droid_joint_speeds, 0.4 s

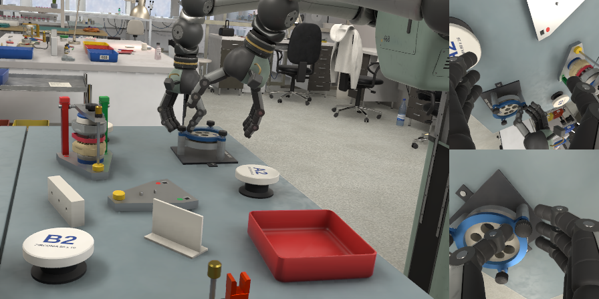R joints 95 -4 -110 42 -79 18 161, 663 -33 944, 1 0 -100, 91 -41 1, 28, tips 0 -23 144, 23 21 146, 0 22 146, -23 21 146. L joints 89 55 -80 107 -75 -7 -41, 598 230 1034, 35 -22 -91, 93 1 36, 109, tips 0 64 145, 23 -63 146, 0 -63 146, -23 -63 146. Torso joints 760. Base. Camera 737 1217 1241, -15 -95 -27, -99 13 8

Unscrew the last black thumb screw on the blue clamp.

[0.08, 0.01, -0.21, 0.14, 0.15, 0.18, -0.43, 0.97, 0.000, 0.008, 0.000, 0.000, -0.009, 0.000, 0.000, -0.011, 0.000, 0.000, -0.009, 0.000, -0.01, 0.00, 0.00, 0.00, 0.01, 0.00, 0.00, 0.14, 0.000, 0.000, 0.000, 0.000, 0.000, 0.000, 0.000, 0.000, 0.000, 0.000, 0.000, 0.000, 0.003, 0.000, 0.000, 0.000]
